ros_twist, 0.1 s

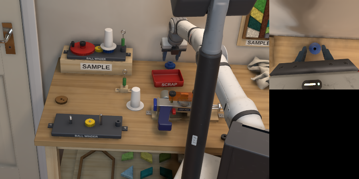R 749 488 50, 32 19 -93, 50 -87 -1, 50. Camera -975 -23 1111, 76 30 -57, 39 -92 4

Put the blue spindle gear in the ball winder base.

twist: {linear: {x: -0.003, y: -0.002, z: -0.021}, angular: {x: 0.00, y: 0.00, z: 0.00}}
gripper: {position: 0.050}
